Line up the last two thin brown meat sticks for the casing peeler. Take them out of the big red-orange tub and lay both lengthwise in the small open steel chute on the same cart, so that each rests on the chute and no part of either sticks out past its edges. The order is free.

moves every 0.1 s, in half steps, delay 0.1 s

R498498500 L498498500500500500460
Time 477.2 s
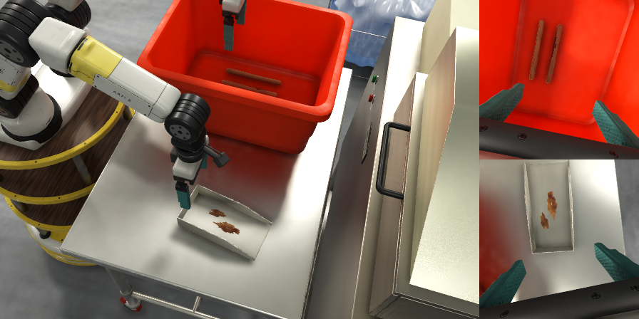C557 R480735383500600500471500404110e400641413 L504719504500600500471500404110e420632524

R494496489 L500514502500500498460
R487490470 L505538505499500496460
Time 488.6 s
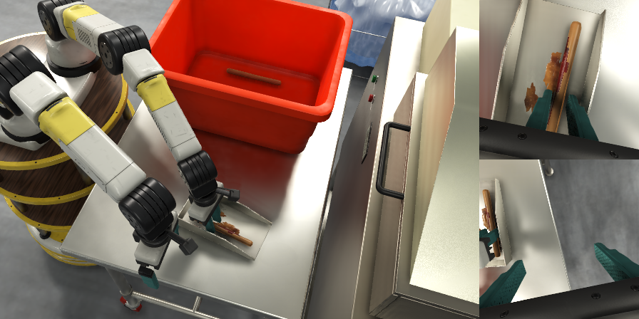C557 R465735335500600500471500404110e399652393 L492776377514599494455500411025e434682452

L503398532
L506398546
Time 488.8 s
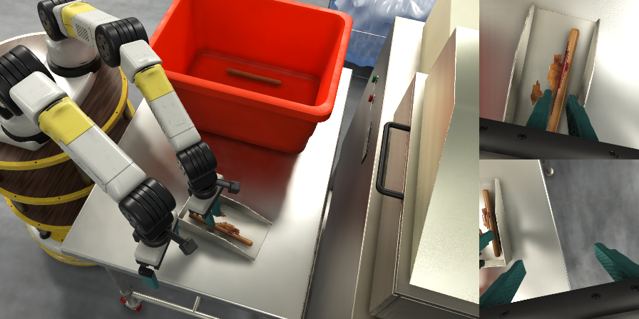C557 R465735335500600500471500404110e400652393 L492765379514599493455500411025e433675456

L506402556
L507404560500498500500
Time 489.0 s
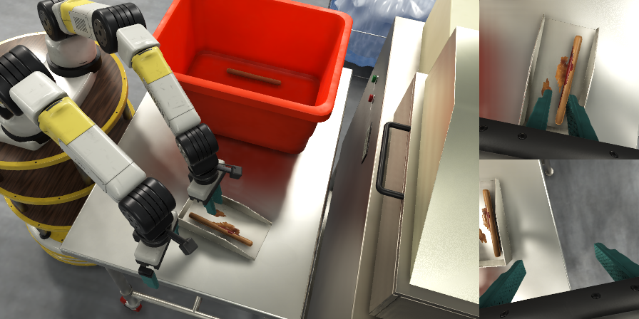C557 R465735335500600500471500404110e400652393 L493752386514599493455500411025e432667461

L507406564
L510408567500496502500e501454553
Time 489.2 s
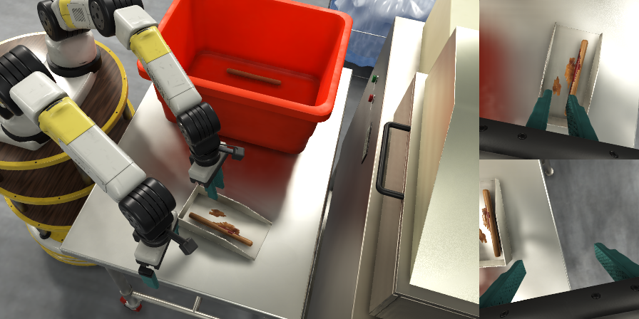C557 R465735335500600500471500404110e400652393 L494742392514599493456500410025e431660467

L509412572500496502500
L511414573500496500500
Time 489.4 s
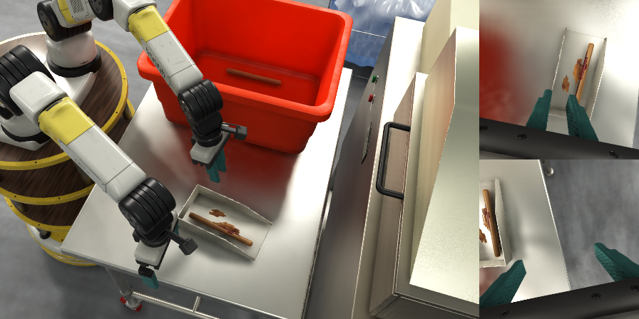C557 R465735335500600500471500404110e400652393 L495734398514599493457500410025e431655473

L510418578500496500500
L511424581
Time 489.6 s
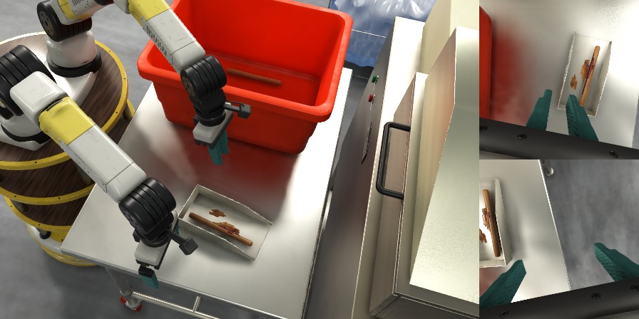C557 R465735335500600500471500404110e400652393 L497725406514599493459500409025e429649479

L512430587500496500500
L513434591
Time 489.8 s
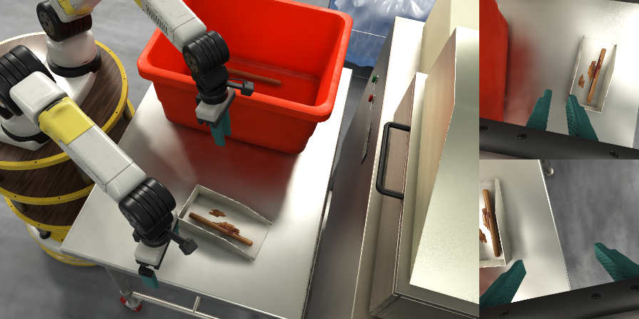C557 R465735335500600500471500404110e400652393 L498717415514599493459500409025e428644486

L514442597502496500500
L513454601502496502500
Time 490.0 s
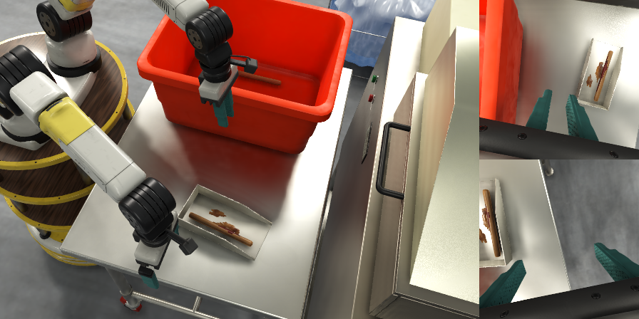C557 R465735335500600500471500404110e400652393 L500710425515599493461500408025e426641493

L514464605500496502500
L517474609500496500500
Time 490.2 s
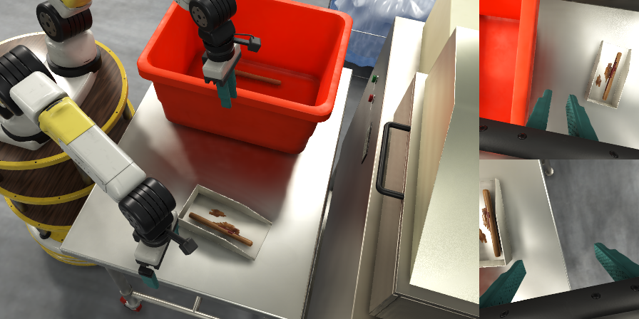C557 R465735335500600500471500404110e400652393 L502705439514599494463500407025e424637499

L517488611
L515502611500496500500
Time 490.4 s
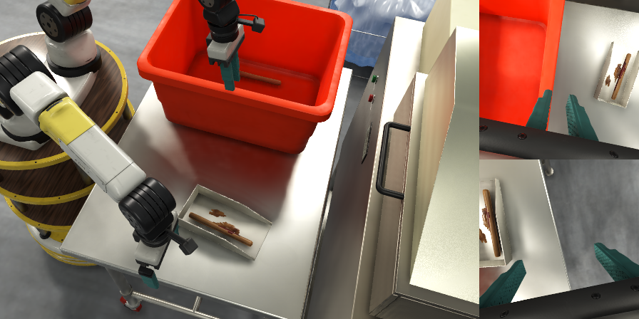C557 R465735335500600500471500404110e400652393 L504704447515599494463500407025e422635506

L515516609
L517528607500496500500
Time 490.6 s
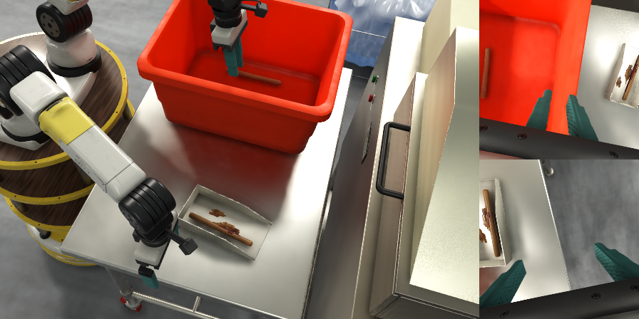C557 R465735335500600500471500404110e400652393 L505705459515599494465500406025e420633512

L516538603500496500500
L515548599500496500500
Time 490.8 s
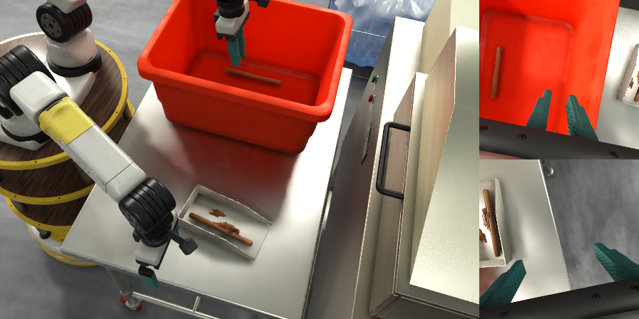C557 R465735335500600500471500404110e400652393 L508708471515599494466500406025e419632516

L514556595500496500500
L513564591
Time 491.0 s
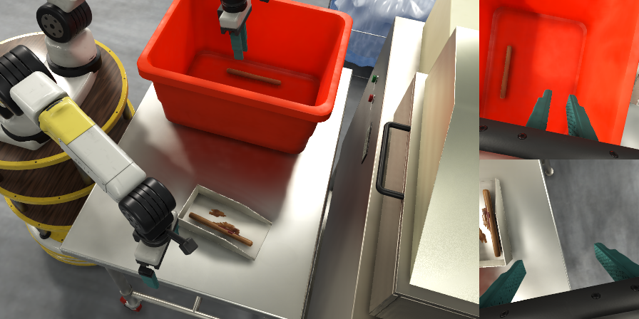C557 R465735335500600500471500404110e400652393 L509714481515599494467499406025e419632520

L512568587500496500500
L511574581
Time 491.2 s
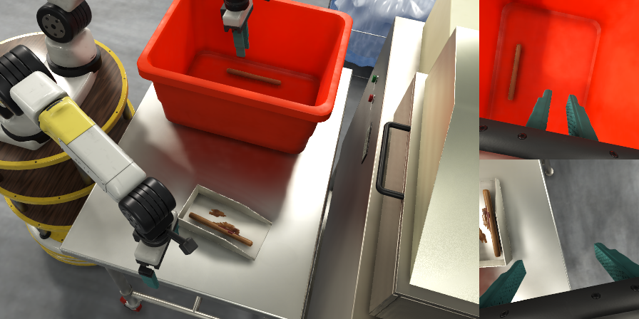C557 R465735335500600500471500404110e400652393 L511722491515599494468499405025e420632523

L510578578502496500500
L509582574
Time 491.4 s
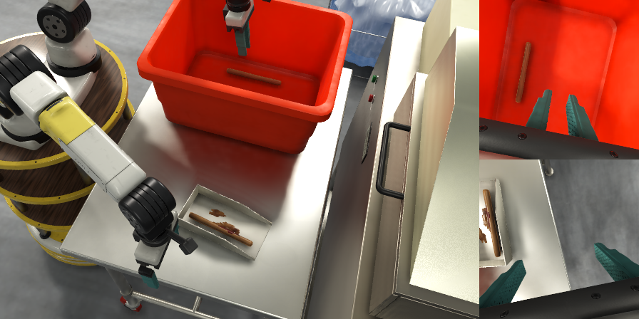C557 R465735335500600500471500404110e400652393 L513732502514599495470500405025e422634525

L509584570500498500500
L508586568
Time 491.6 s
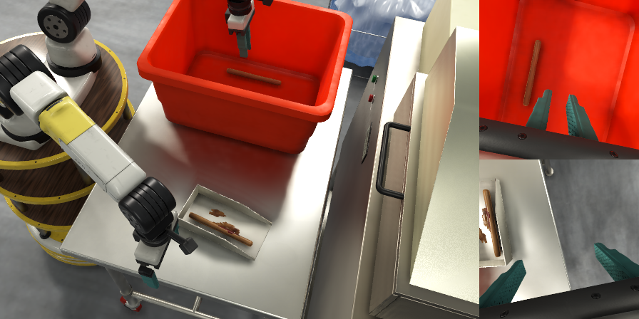C557 R465735335500600500471500404110e400652393 L514739507514599495471500404025e426636527

L509584563
L508582556
